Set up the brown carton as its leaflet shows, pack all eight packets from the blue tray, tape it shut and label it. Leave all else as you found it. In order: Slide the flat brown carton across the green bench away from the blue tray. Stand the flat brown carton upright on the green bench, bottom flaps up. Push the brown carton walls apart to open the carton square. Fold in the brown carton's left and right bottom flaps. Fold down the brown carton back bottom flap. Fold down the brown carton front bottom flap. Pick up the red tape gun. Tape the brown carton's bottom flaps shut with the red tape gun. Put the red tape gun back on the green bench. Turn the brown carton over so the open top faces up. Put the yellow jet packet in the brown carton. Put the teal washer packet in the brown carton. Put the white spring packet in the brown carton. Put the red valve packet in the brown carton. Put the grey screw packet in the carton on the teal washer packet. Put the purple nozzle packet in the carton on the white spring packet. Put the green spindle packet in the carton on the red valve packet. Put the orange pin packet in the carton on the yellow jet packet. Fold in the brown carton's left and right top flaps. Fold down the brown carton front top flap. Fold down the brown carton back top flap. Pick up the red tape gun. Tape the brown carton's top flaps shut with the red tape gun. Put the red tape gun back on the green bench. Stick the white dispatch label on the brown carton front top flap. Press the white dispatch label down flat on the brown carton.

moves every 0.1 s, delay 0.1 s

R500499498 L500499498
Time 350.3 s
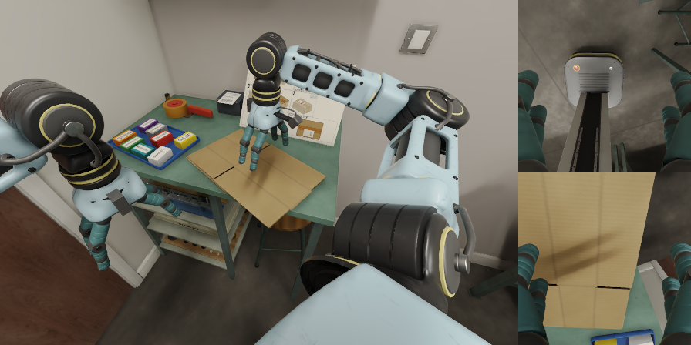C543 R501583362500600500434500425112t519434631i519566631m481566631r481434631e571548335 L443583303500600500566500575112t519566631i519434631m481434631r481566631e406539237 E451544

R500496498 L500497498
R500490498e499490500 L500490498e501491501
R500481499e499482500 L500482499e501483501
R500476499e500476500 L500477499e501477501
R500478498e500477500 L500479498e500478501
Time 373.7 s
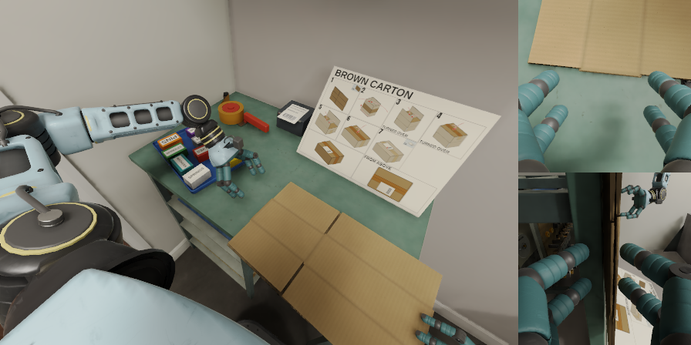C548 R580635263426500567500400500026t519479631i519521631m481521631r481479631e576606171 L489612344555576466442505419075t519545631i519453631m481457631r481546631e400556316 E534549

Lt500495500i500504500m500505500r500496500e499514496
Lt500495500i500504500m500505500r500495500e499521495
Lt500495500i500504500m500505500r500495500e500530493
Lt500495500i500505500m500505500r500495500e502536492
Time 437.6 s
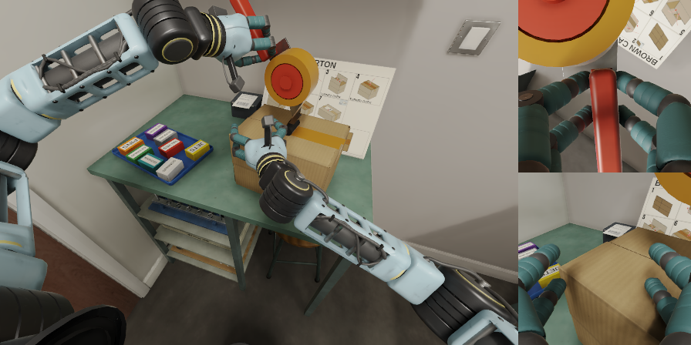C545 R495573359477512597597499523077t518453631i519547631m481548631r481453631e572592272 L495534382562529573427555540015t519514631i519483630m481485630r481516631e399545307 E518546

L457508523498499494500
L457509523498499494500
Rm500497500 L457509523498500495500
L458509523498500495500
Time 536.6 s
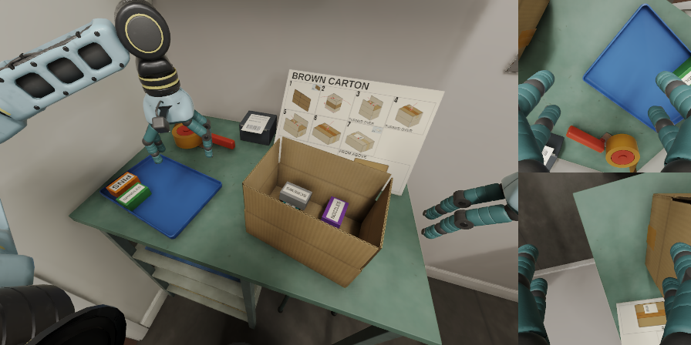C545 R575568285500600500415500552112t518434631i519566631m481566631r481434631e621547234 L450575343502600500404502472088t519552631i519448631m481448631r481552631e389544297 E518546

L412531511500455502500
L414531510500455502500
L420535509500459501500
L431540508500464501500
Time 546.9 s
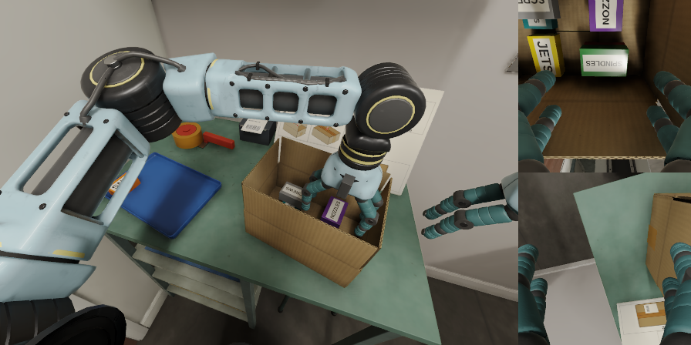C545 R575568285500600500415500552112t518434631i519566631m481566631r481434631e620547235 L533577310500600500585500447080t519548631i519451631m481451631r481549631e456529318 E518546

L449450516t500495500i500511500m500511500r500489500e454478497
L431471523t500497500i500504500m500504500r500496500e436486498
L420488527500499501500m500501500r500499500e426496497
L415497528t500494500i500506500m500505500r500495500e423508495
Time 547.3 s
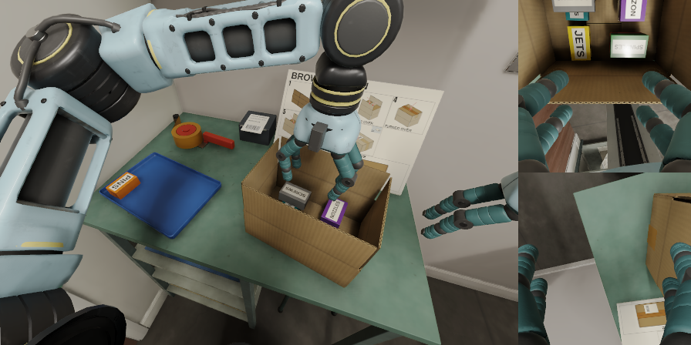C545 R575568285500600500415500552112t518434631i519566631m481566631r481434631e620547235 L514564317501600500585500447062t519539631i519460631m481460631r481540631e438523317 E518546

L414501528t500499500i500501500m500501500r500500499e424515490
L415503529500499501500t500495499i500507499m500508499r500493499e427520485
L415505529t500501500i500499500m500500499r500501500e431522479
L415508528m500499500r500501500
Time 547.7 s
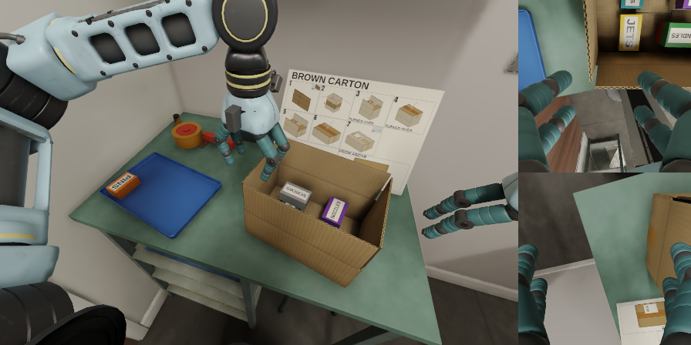C545 R575568285500600500415500552112t518434631i519566631m481566631r481434631e621547234 L487565327501600501586499448054t519535631i519465631m481465631r481536631e414529313 E518546

L415513528500499501500i500497500
L416517528499498501500r500501500
L417521528t500501500
L417523527500498502500
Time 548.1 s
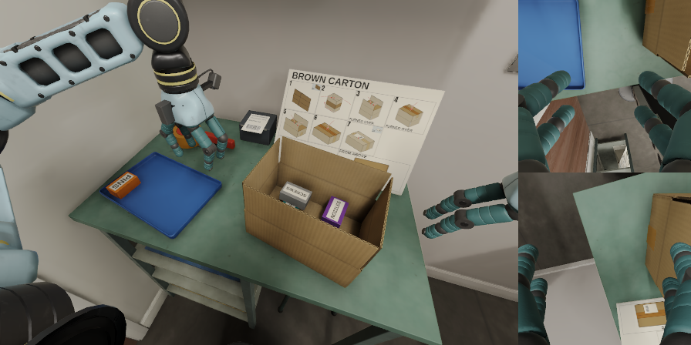C545 R575567285500600500415500552112t518434631i519566631m481566631r481434631e621547235 L461569336502600500586499450059t519538631i519462631m481462631r481538631e395538303 E518546

L418525527500498502500
L417526527
L418526527500498502500
L418526527501498501500
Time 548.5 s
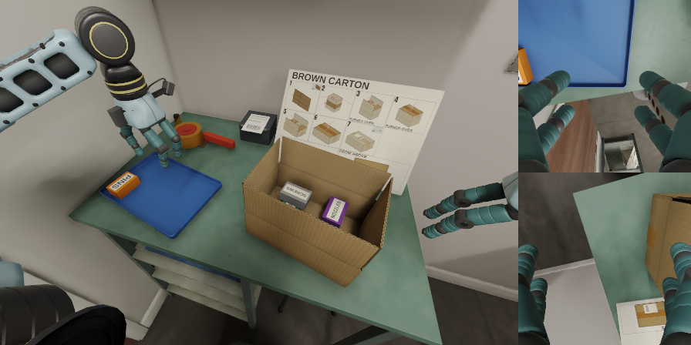C545 R575567285500600500415500552112t518434631i519566631m481566631r481434631e621547235 L435577346501600499587499451060t519538631i519462631m481462631r481538631e385546292 E518546

L418526527501497501500
L417526527
L422529525501498502500
L429534522
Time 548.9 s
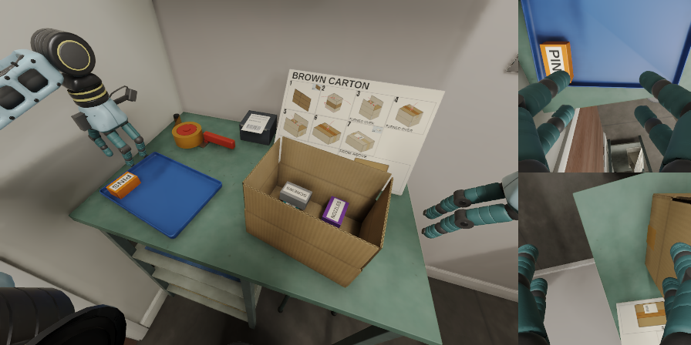C545 R575567285500600500415500552112t518434631i519566631m481566631r481434631e621547235 L409586355502600500588498453060t519538631i519462631m481462631r481538631e381550286 E518546

L445540517501499502500
L464543510
L481538505
L493524501
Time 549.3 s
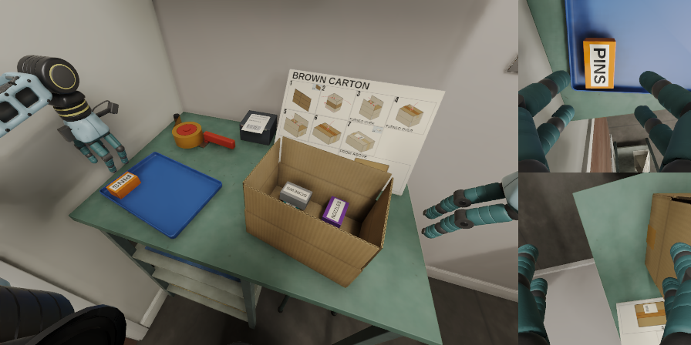C545 R575567285500600500415500552112t518434631i519566631m481566631r481434631e621547235 L395599360501600500589499454060t519538631i519462631m481462631r481538631e381551284 E518546

L498511499
hold
hold
hold
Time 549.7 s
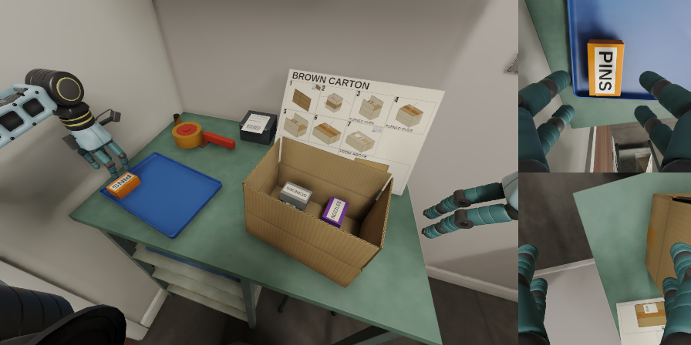C545 R575567285500600500415500552112t518434631i519566631m481566631r481434631e621547235 L394602360500600500589500454060t519538631i519462631m481462631r481538631e380552284 E518546

hold
hold
L501499499
L502499499
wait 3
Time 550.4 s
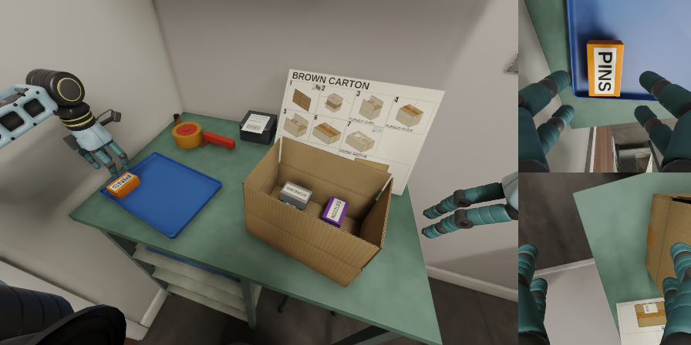C545 R575567285500600500415500552112t518434631i519566631m481566631r481434631e621547235 L394602360500600500589500454060t519538631i519462631m481462631r481538631e380552284 E518546

L500514498
L499528497
L499537497
L499536497500501500500
L500532498
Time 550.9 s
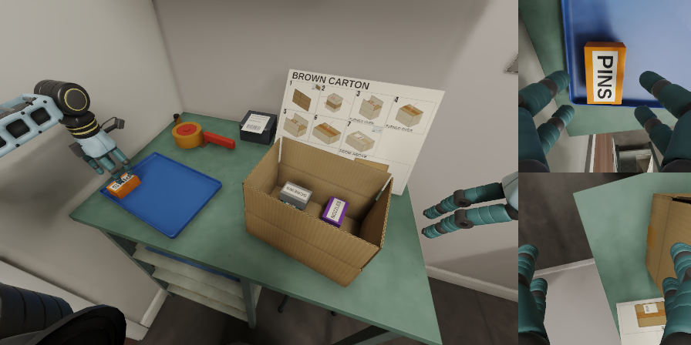C545 R575567285500600500415500552112t518434631i519566631m481566631r481434631e621547235 L394610359500600500589500454060t519538631i519462631m481462631r481538631e380553284 E518546

L500527498
L500518498
L500509499
hold
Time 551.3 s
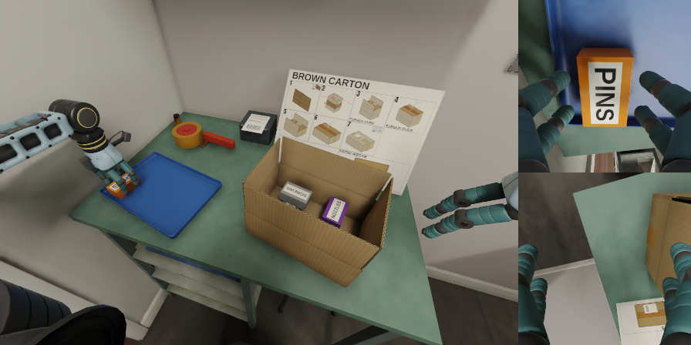C545 R575567285500600500415500552112t518434631i519566631m481566631r481434631e621547235 L394619359500600500589500453060t519538631i519462631m481462631r481538631e380553284 E518546

Lt500495500i500505500m500505500r500495500
hold
Lt500495500i500505500m500505500r500495500
Lt500495500i500505500m500505500r500495500
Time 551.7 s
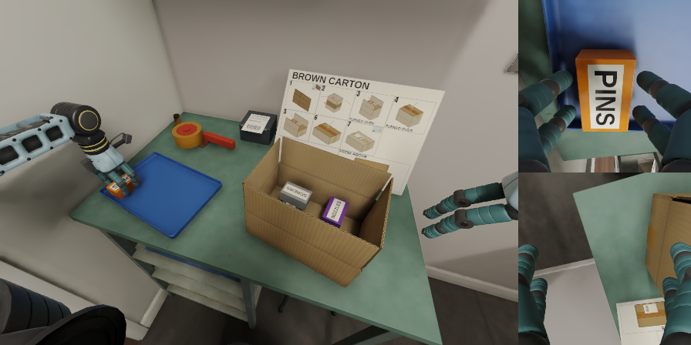C545 R575567285500600500415500552112t518434631i519566631m481566631r481434631e621547235 L394619359500600500588500453052t519534631i519466631m481466631r481534631e380553284 E518546

Lt500495500i500505500m500505500r500495500
Lt500495500i500505500m500505500r500495500
Lt499500500i500505500m500505500r500495500
Lt500499500i500501500m500501500r500499500
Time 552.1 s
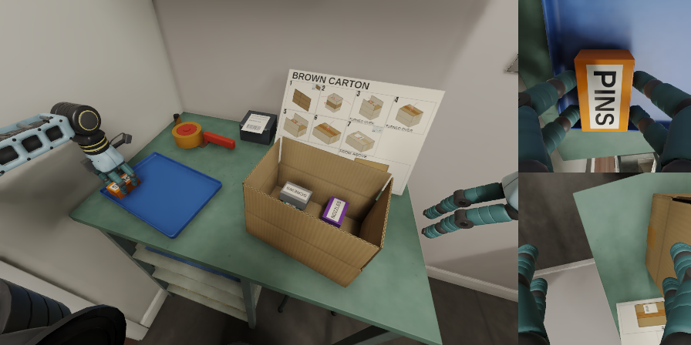C545 R575567285500600500415500552112t518434631i519566631m481566631r481434631e621547235 L394619359500600500588500453043t519529631i519470631m481470631r481530631e380553284 E518546

Lt500495499i500507499m500508499r500493499
Lt500490498i500513497m500514497r500486497
Lt500488497i500518495m500518495r500482495
hold
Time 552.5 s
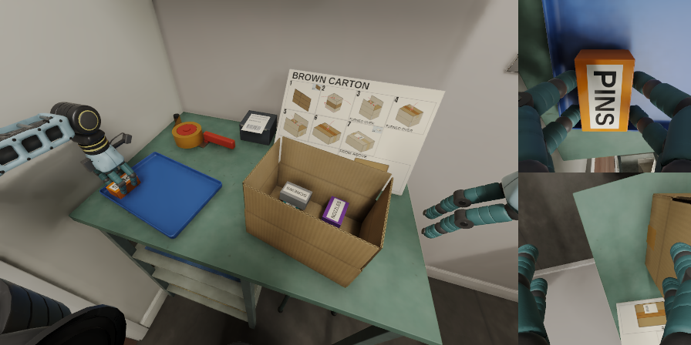C545 R575567285500600500415500552112t518434631i519566631m481566631r481434631e621547235 L394619359500600500589500453040t518528631i519472631m481472631r481528631e380553284 E518546

hold
L501481498
L502462498
L508443497
L517435494
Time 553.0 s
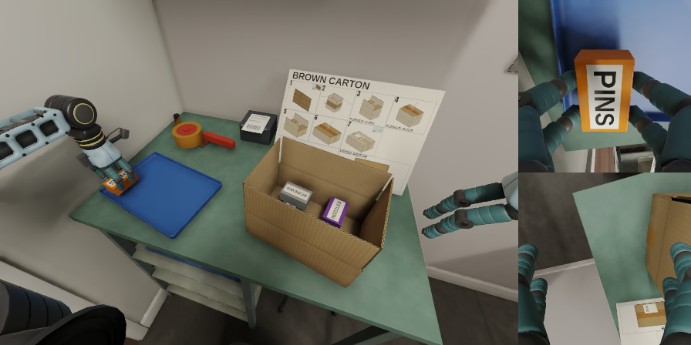C545 R575567285500600500415500552112t518434631i519566631m481566631r481434631e621547234 L394610359500600500588500453040t518528631i519472631m481472631r481528631e380553283 E518546

L536438488
L555447483500501500500
L571456478499502500500
L579462476
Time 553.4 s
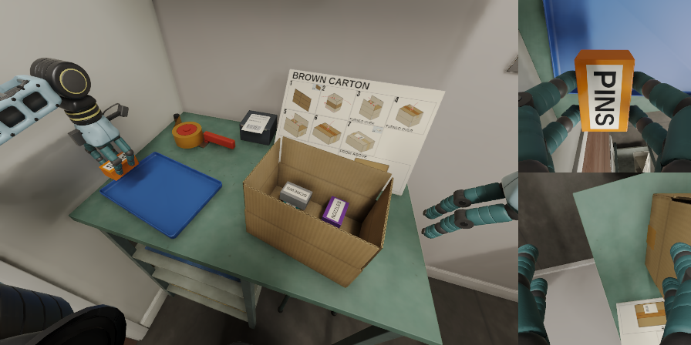C545 R575567285500600500415500552112t518434631i519566631m481566631r481434631e621547235 L409592355500600501588500453040t518528631i519472631m481472631r481528631e381551284 E518546

L581465475499502500500
L582467474
L582468474500502500500e522485532
L582468474
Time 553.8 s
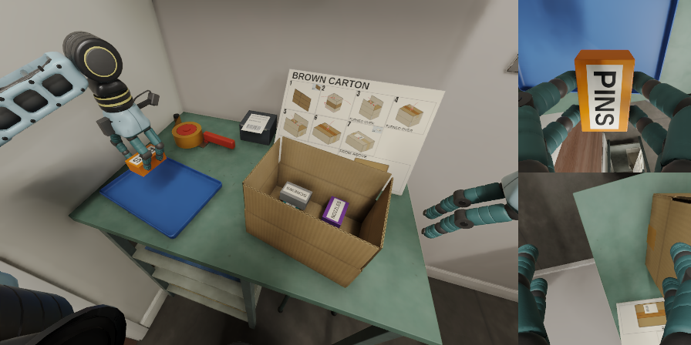C545 R575567285500600500415500552112t518434631i519566631m481566631r481434631e621547235 L435582347499600500587501451040t518528631i519472631m481472631r481528631e385548293 E518546

L582467474500502499500
L582467474499502499500
L583469474499502499500
L583472473
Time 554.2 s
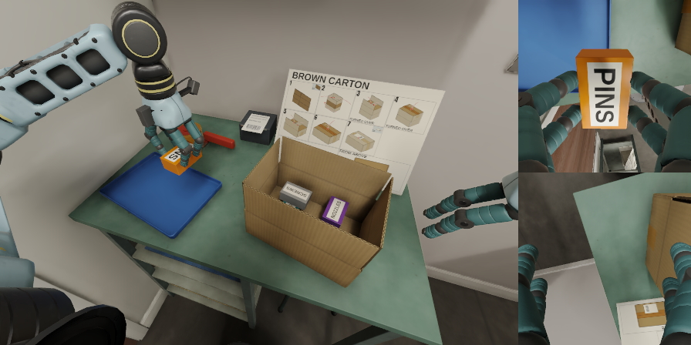C545 R575567285500600500415500552112t518434631i519566631m481566631r481434631e621547235 L461571339499600501586501449040t518528631i519472631m481472631r481528631e397541305 E518546

L583477473500502499500e557470532
L582483473e560468526
L582488474e563470521
L580495474e566479518
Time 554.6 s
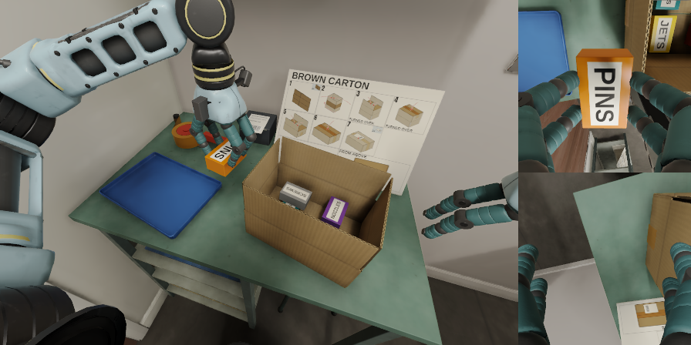C545 R575568285500600500415500552112t518434631i519566631m481566631r481434631e621547234 L487565331499600500585501448040t518528631i519472631m481472631r481528631e416532315 E518546

L574511476e561491515
L563530479e552502512
L542552486500501499500e533515511
L522567492e516525510
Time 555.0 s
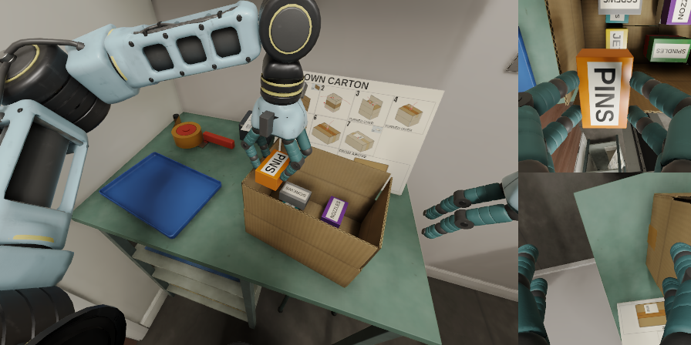C545 R575567285500600500415500552112t518434631i519566631m481566631r481434631e620547235 L508572325499600501585501448040t518528631i519472631m481472631r481528631e433531319 E518546

L508576496e503531509
L501578498
L499568498
L499556498
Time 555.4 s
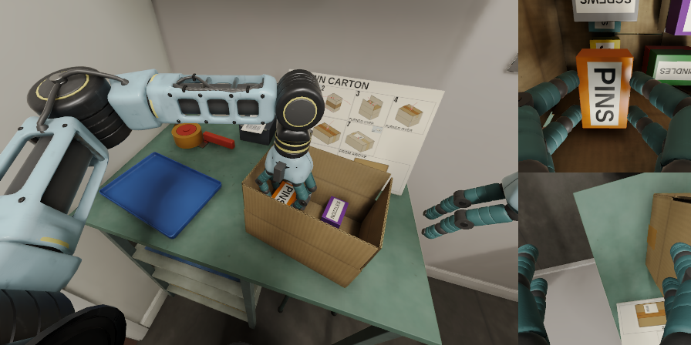C545 R575568285500600500415500552112t518434631i519566631m481566631r481434631e621547234 L511596324499600500585501447040t518528631i519472631m481472631r481528631e435541322 E518546

L499542498
L499532499
L499519499
hold
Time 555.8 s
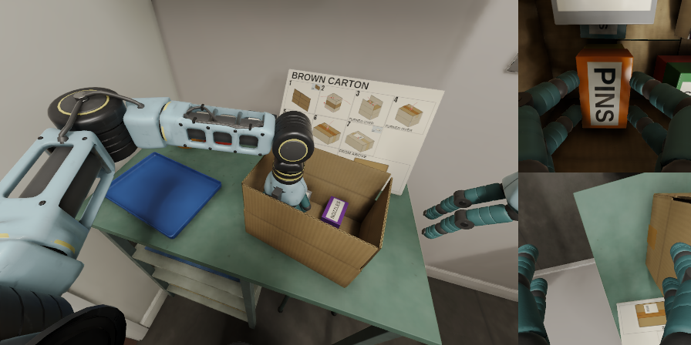C545 R575568285500600500415500552112t518434631i519566631m481566631r481434631e620547234 L511609324500600500585501447040t518528631i519472631m481472631r481528631e435546323 E518546

hold
L499501499
hold
hold
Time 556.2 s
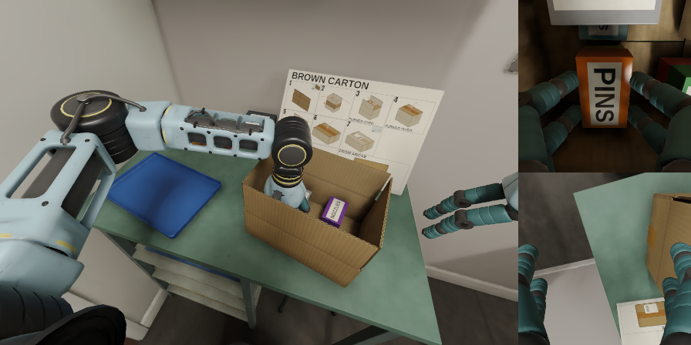C545 R575568285500600500415500552112t518434631i519566631m481566631r481434631e621547235 L511609324500600501585501447042t518529631i519471631m481471631r481529631e435547323 E518546

Lt500495499i500508498m500509498r500492498
Lt500501500i500500501m500500501r500501500
Lt500502500i500498500m500498500r500502500
Lt500504500i500496500m500496500r500504500
Lt500506500i500494500m500494499r500506500
Lr500505500
Li500497500r500503500
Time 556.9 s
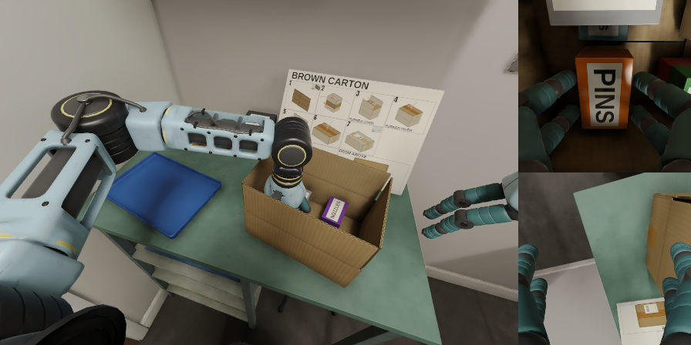C545 R575568285500600500415500552112t518434631i519566631m481566631r481434631e620547234 L511610324500600500585500447053t518535631i519466631m481466631r481534631e435547323 E518546

hold
R490499504 L499491499
R475499513e492488522 L499476500
R458499523e485477535 L502461505
R445498531e477466543 L506451513
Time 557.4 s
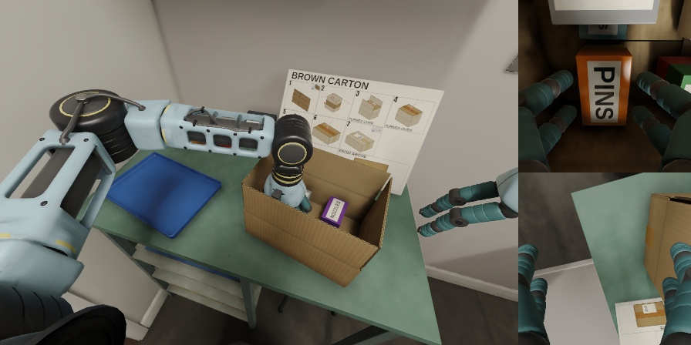C545 R571567288500600500415500552112t518434631i519566631m481566631r481434631e618544240 L511606324500600501585500447055t518536631i519465631m481464631r481535631e434544323 E518546

R438498535e469462547 L512450524
R435497537e462467551 L519453534
R441504533501501501500e463479546 L522460539
R453516526e471493536 L523465539
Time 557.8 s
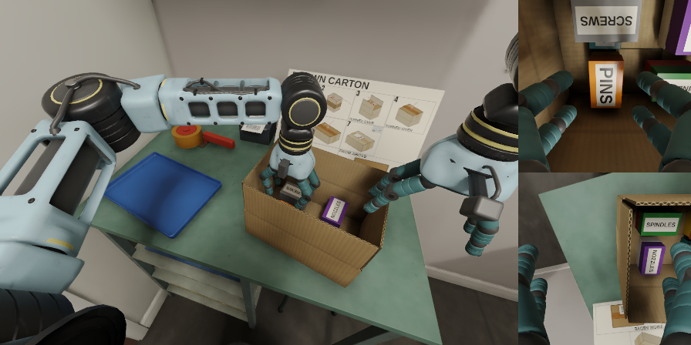C545 R552567299501600499415501552112t518434631i519566631m481566631r481434631e608533256 L515590332500600500585500447055t518536631i519464631m481464631r481535631e441538322 E518546

R468530516 L518474531
R482540507 L511484518
R490537497 L507493511
R491527488 L507497512
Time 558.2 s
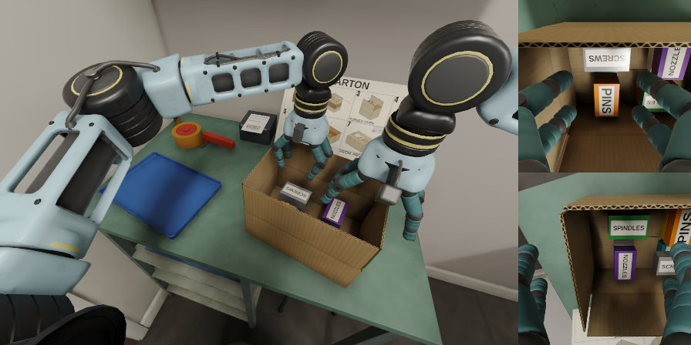C545 R542576305500600499415501553112t518434631i519566631m481566631r481434631e603536262 L521582342500600500585500447055t518536631i519464631m481464631r481535631e448536321 E518546

R489514482 L509499516
R487506480 L511500518
R488501481 L510500517
R490500483 L509500514
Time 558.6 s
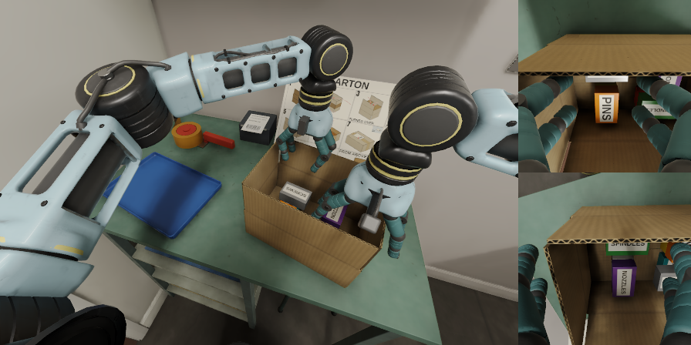C545 R538582300500600500415500553112t518434631i519566631m481566631r481434631e604537262 L524582347500600500585500447055t518536631i519464631m481464631r481535631e454537320 E518546

R493499487 L506500510
L504500506t500500501
R497499496
hold
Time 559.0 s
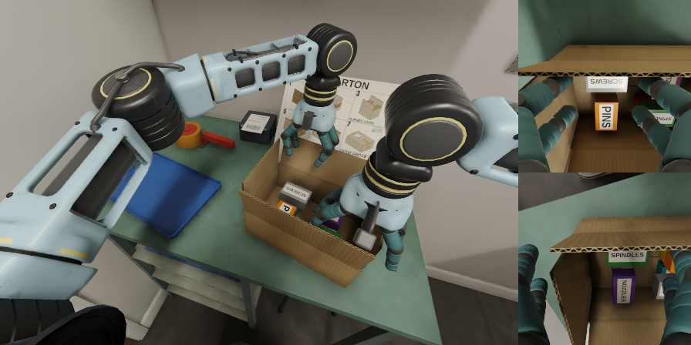C545 R537582296500600500416500554112t518434631i519566631m481566631r481434631e604537262 L526582350500600500585500447055t518536631i519465631m481464631r481535631e457537320 E518546

hold
hold
R504498506i500500499 L493485494
R509497515 L486470489
R514496522 L473457485
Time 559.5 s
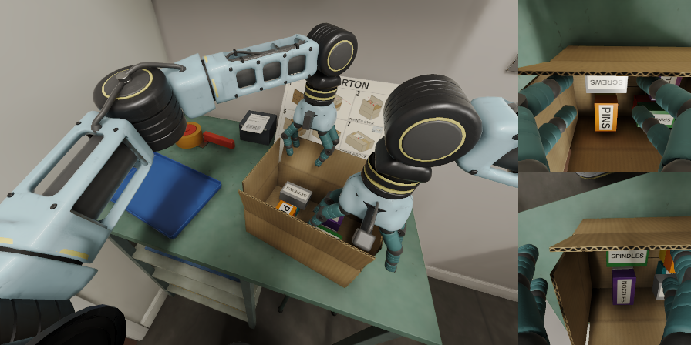C545 R537582297500600500416500554112t518434631i519566631m481566631r481434631e604537262 L525580350500600500585500447055t518536632i519465631m481464631r481535631e455536320 E518546

R514496523 L461454485500500500500t501499499
R510497517 L449460488
R505498509 L443469493498500499500t500495500i500505500m500505500r500495500e449490497
Ri500500501e499497500 L445486496491501492500
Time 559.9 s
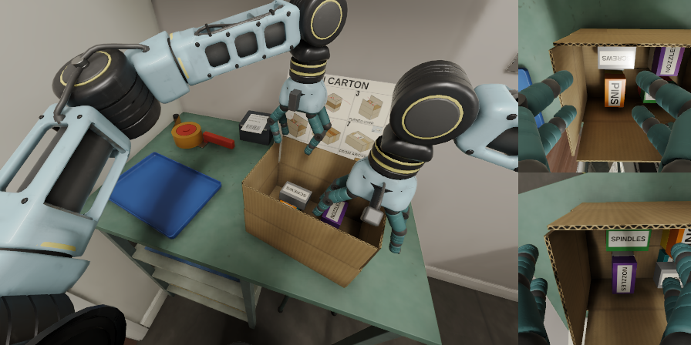C545 R541581304499600500415500553112t518434631i519566630m481566631r481434631e604538262 L513567346501600501585500447054t519535631i519465631m481464631r481535631e441531320 E518546

L452501496483501484500t500495500i500505500m500505500r500495500
L456512495477501476500t500495500i500505500m500505500r500495500
L457518495475501471500t500495500i500505500m500505500r500495500
L455521494476500467500t500495500i500505500m500505500r500495500
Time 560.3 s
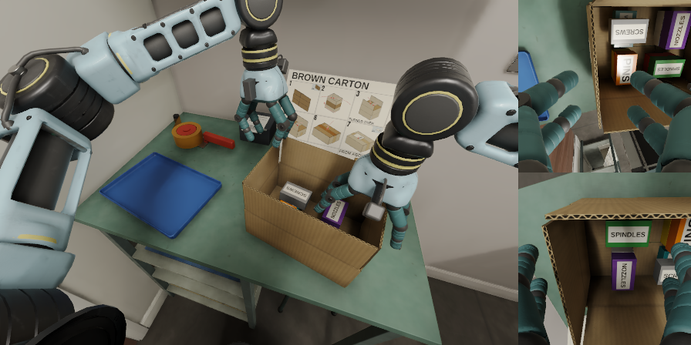C545 R542581305500600500415500553112t518434631i519566631m481566631r481434631e604537262 L499567345518597484582476448041t519528631i519471631m481470631r481529631e422539319 E518546

L455521493479498465500t500495500i500505500m500505500r500495500
L458520493484497468500t500495500i500505500m500505500r500495500
L465516493489496473500t500495500i500505500m500505500r500495500
L477511495493497482500t500495500i500505500m500505500r500495500
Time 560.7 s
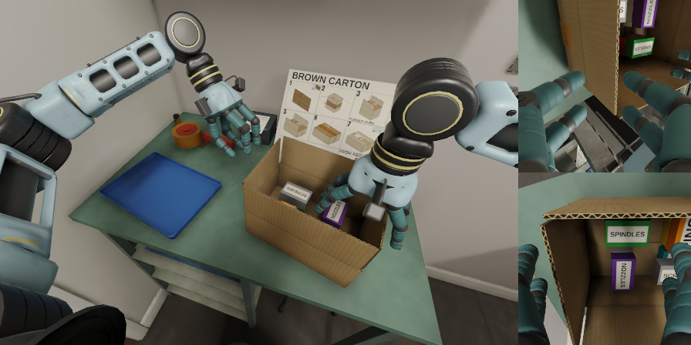C545 R542581305500600500415500553112t518434631i519566631m481566631r481434631e605537262 L486573343552578464566437459029t519522631i519476631m481476631r481524631e402551310 E518546

Lt500495500i500505500m500505500r500495500
Lt500495500i500505500m500505500r500495500
Lt500495500i500505500m500504500r500495500
L500499498t500495500i500505500m500504500r500495500
